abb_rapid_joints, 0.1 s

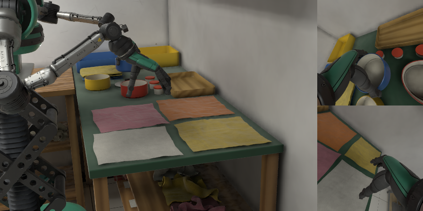R joints -1 46 16 124 45 -82 15, 442 -362 170, 0 0 -100, 100 0 0, 96, tips 15 -12 123, 21 106 124, 4 106 125, -13 107 122, -28 104 102. L joints 52 71 -61 119 36 -79 84, 479 320 124, 0 -1 -100, -83 -55 1, 96, tips 15 19 119, 21 -114 120, 4 -111 124, -13 -107 121, -28 -103 103. Torso joints 284. Base. Camera 227 -1599 533, 19 93 -31, 98 -21 -4
T_ROB_R: MoveAbsJ [-0.7,46.5,15.6,123.8,44.7,-82.0,14.6], vmax, fine, tool0;
T_ROB_R: g_MoveTo 96.0;
T_ROB_R: Set_thumb [14.9,-12.0,123.1];
T_ROB_R: Set_index [21.1,105.6,124.2];
T_ROB_R: Set_middle [3.9,106.3,125.3];
T_ROB_R: Set_ring [-12.6,106.7,121.6];
T_ROB_R: Set_little [-28.2,104.4,102.2];
T_ROB_L: MoveAbsJ [51.7,70.6,-60.8,118.6,36.2,-79.4,83.6], vmax, fine, tool0;
T_ROB_L: g_MoveTo 96.0;
T_ROB_L: Set_thumb [14.6,19.1,118.9];
T_ROB_L: Set_index [21.1,-114.3,119.8];
T_ROB_L: Set_middle [3.9,-110.6,123.7];
T_ROB_L: Set_ring [-12.6,-107.4,121.5];
T_ROB_L: Set_little [-28.4,-103.3,102.8];
Set_torso [284.0];
Set_base [0.0,0.0,0.0];

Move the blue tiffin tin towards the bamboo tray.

T_ROB_L: MoveAbsJ [52.2,70.6,-59.7,112.2,37.5,-75.5,79.5], vmax, fine, tool0;
T_ROB_L: Set_thumb [11.5,11.2,120.9];
T_ROB_L: Set_index [19.4,-103.7,123.9];
T_ROB_L: Set_middle [4.9,-103.6,125.0];
T_ROB_L: Set_ring [-11.2,-100.6,123.3];
